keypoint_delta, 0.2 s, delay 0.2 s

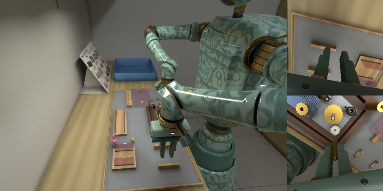R 137 510 823, -1 100 0, -84 0 55, 11. L 87 435 388, 1 100 0, -99 1 -11, 20. Base. Camera 570, 1 49 87, 100 -3 0

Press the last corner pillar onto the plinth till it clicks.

R499505502493500504511501492 L500500500 B500500500
